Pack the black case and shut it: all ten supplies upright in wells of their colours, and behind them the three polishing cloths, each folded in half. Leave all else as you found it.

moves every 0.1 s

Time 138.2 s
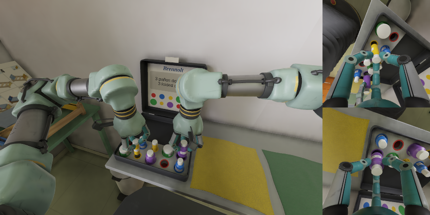C536 R520595321500600499415500553031t500478646i521512646m480512646e584526293 L476591321503599511432494574017t500516646i514492646m486492646e409549331 E520536

L501506498
hold
R501500499
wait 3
R500499499 L500499499
R500500499 L500500499501499500500
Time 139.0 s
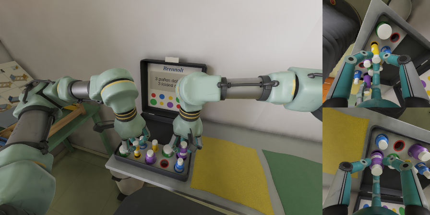C536 R520596321500600500415500553031t500478646i521512646m480512646e584528294 L476592321503599511432494574017t500516646i514492646m486492646e409550331 E520536

R500501499 L500502499
R500503499 L500503499
R500505499 L501505499
R499507499 L501506498
R500508499 L501508498500500501500
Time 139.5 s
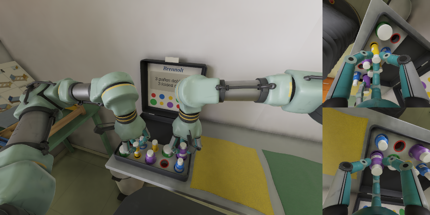C536 R520598321500600500415500553031t500478646i521512646m480512646e584529294 L476594321503599511432494573017t500516646i514492646m486492646e409551331 E520536

R500508499 L501508498
R500508499501500501500 L501508499
R500508499 L500508499
R501508499 L500508499
R501508499500500500500 L500508499
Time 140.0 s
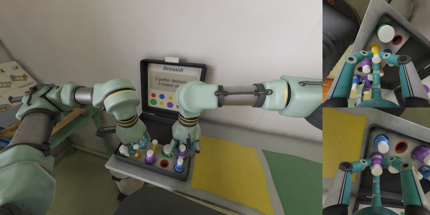C536 R519602321499600500415499553031t500478646i521512646m480512646e584532295 L476598321502599511432493573017t500516646i514492646m486492646e409554332 E520536

R501506499 L500507499
R500505499 L501505499
R500503499 L501503498
R500502499 L501502498
hold
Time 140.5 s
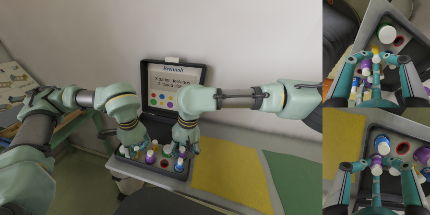C536 R519604321500600500415500553031t500478646i521512646m480512646e584534296 L476600321502599511432493573017t500516646i514492646m486492646e409555332 E520536

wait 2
R501500499t500504498i495497498m504497498 Lt500496499i495503498m505503498
Rt500501500i499500500m500500501 Lt500499500i499500500m501500500
Rt500499500i501501500m499501500 Lt500501500i501499500m499499500
Rt500497500i502501500m498502500 Lt500503500i502499500m498499500
Rt500496500i503502500m497502500 Lt500504500i503498500m497498500
